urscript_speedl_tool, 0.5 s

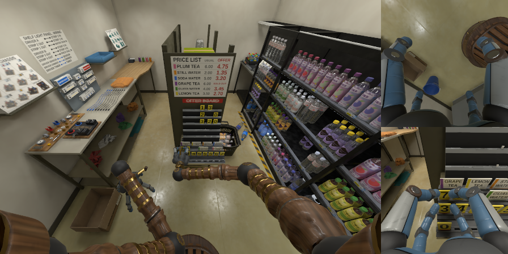R -72 878 645, 1 37 93, 71 65 -27, 42, tips 0 -29 178, 27 0 177, 1 33 178, -31 -1 178. L -355 875 325, 0 100 0, 100 0 0, 195, tips 0 110 179, 110 0 179, 0 -110 179, -110 0 179. Base. Head 0 43. Camera 973, 0 68 73, 100 0 0

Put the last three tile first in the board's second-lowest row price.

speedl(in_tool([0.036, -0.034, -0.030, 0.10, 0.10, 0.00]), a=5) # right
rq_move(229) # right
set_thumb([0.000, 0.008, -0.002]) # right
set_index([-0.008, 0.000, -0.005]) # right
set_middle([0.000, -0.011, -0.005]) # right
set_ring([0.008, 0.000, -0.005]) # right
speedl(in_tool([0.000, 0.000, 0.000, 0.00, 0.00, 0.00]), a=5) # left
rq_move(0) # left
set_thumb([0.000, 0.000, 0.000]) # left
set_index([0.000, 0.000, 0.000]) # left
set_middle([0.000, 0.000, 0.000]) # left
set_ring([0.000, 0.000, 0.000]) # left
set_base([0.000, 0.000, 0.000])
set_head([0.00, 0.00])
